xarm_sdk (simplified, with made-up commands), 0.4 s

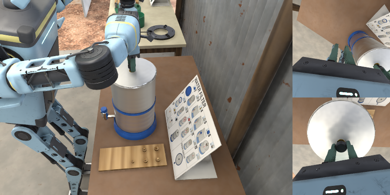R 429 0 386, 0 0 -100, 28 -96 0, 32. L 418 246 432, 0 0 -100, 43 -90 0, 20. Base. Camera 461 -796 962, 3 72 -69, 100 -5 -1
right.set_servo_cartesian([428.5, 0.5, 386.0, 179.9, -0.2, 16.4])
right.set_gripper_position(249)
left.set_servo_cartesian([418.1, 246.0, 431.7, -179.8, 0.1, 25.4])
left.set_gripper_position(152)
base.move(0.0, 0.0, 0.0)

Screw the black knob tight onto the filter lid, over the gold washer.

right.set_servo_cartesian([428.6, 0.5, 380.0, 179.8, 0.3, -20.1])
right.set_gripper_position(0)
left.set_servo_cartesian([418.6, 246.0, 431.6, -179.8, 0.1, 25.4])
base.move(0.2, -0.1, 0.0)
